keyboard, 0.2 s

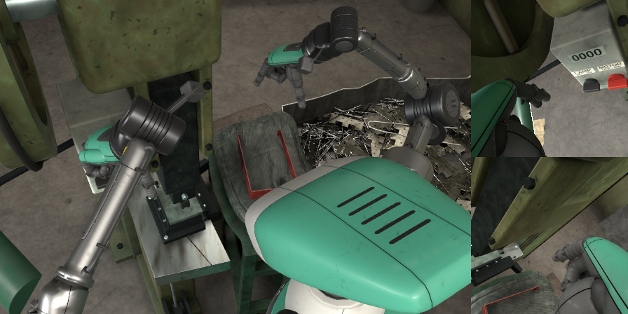R 116 651 732, 0 100 0, -81 0 58, 71, tips 15 -12 123, 16 104 124, 6 44 77, -10 40 71, -22 37 69. L -166 587 447, 0 100 0, 82 0 -58, 96, tips 15 12 123, 23 -106 124, 6 -106 125, -10 -40 66, -21 -39 60. Camera 1199, 2 77 64, 100 -3 0

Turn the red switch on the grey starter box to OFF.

R> middle 1 0 -1 little 1 0 0
